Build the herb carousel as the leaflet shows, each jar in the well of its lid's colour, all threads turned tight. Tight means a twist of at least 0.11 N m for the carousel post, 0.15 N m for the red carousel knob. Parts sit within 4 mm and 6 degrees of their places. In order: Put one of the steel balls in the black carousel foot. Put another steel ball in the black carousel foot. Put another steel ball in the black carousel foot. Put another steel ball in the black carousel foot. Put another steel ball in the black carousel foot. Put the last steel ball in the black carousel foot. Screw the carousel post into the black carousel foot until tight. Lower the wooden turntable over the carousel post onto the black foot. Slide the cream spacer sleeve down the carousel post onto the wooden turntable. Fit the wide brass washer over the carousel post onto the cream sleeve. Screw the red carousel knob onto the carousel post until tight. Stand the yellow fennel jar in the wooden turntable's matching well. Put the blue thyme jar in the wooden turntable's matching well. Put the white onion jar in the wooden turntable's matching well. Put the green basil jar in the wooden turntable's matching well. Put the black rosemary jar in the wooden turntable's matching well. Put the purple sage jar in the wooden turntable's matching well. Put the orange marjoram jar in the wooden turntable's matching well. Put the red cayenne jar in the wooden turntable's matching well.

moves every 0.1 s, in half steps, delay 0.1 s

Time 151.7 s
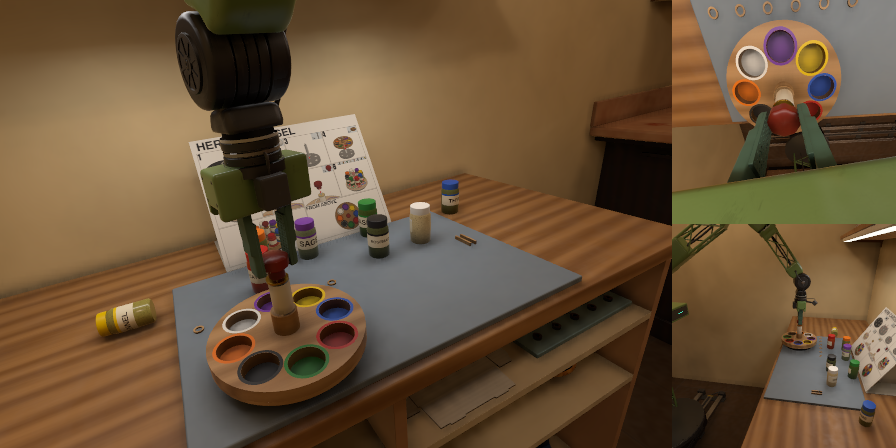C523 R474556349500600500584500554034e523407289

R500500500500580500500
R500500500499580498500
R500500500500582500500
R502500499500582500500
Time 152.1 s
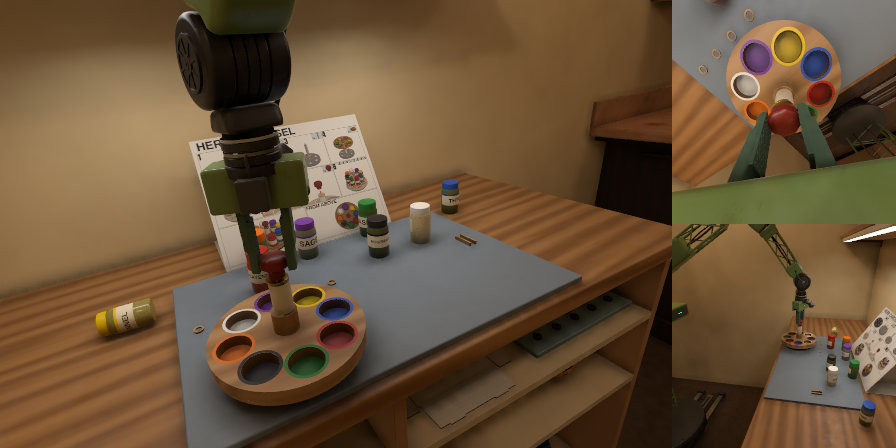C523 R474556349500600500600500496034e523407289

R500500500500582500500
R499500498500582500500
R499500498500582500500
R500500500500582500500
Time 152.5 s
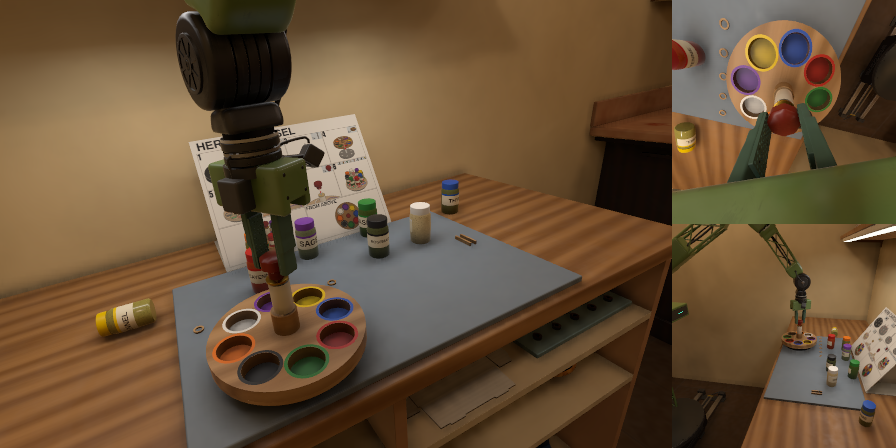C523 R474556349500600500579500439034e523407289

R500500500500582500500
R500500500500582500500
R499500498500582500500
R500500500500582500500
